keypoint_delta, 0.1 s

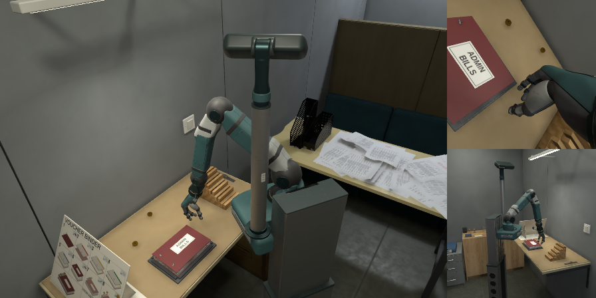R -175 1095 1109, 33 93 -14, -86 36 36, 31, tips 14 19 126, 20 78 128, 4 53 115. Base. Camera 1188, -2 54 84, 100 4 0

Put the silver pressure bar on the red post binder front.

R500500500533486486467514514t501469497i495528496m502492462
